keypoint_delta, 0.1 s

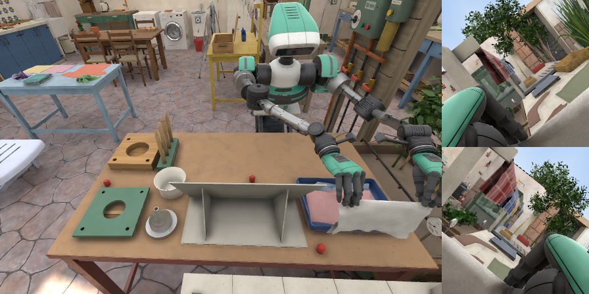R 345 486 346, 10 77 -63, 14 -63 -76, 0, tips 15 36 125, 21 49 125, 4 50 127, -13 47 122, -28 49 109. L 535 486 336, -12 78 -62, 17 63 76, 0, tips 17 -34 124, 21 -47 125, 4 -46 125, -12 -47 122, -28 -49 110. Base. Camera 696, -2 63 77, 100 3 0

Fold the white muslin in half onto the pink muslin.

R499516499499501500499501500t501520493i499490497m500493497r500501500l500500500 L500516500500500499500500499t500484494i499510496m500505498r500499500l500500500 B500500500
